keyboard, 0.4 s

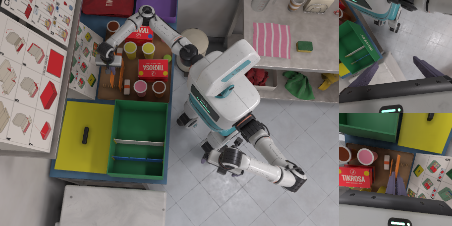R -271 1618 723, -1 100 0, -100 -1 5, 3. L 245 1341 168, 0 100 0, 92 0 -39, 128. Base. Camera 1836, 3 96 29, 100 -3 0

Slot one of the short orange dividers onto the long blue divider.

R> d17 r30 s85 q3 x3
